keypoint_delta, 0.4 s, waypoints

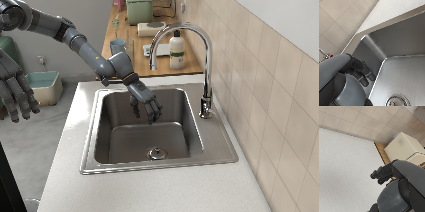R -335 339 595, 0 100 0, 76 0 -65, 96, tips 17 -13 122, 29 106 124, 6 107 125, -18 107 121. L -78 633 965, 7 100 -5, -76 9 64, 55, tips 17 -11 124, 27 -83 125, 6 -83 125, -16 -82 121. Camera 1519, -2 52 85, 100 4 0

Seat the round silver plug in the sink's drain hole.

R500500500500500500500500500 L487478502496501503503501497t500500500i500500500m500500500r500500500
